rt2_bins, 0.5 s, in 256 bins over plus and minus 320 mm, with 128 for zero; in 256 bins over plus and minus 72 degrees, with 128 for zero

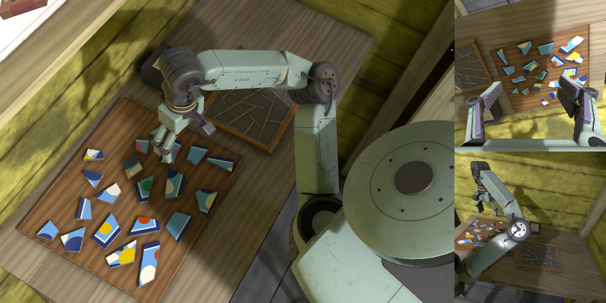R 586 93 296, 0 0 -100, -6 100 0, 100. Base. Camera 172 477 1267, 29 -39 -87, -70 -71 9

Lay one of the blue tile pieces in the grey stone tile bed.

0 160 163 105 128 128 157 115 128 128 128
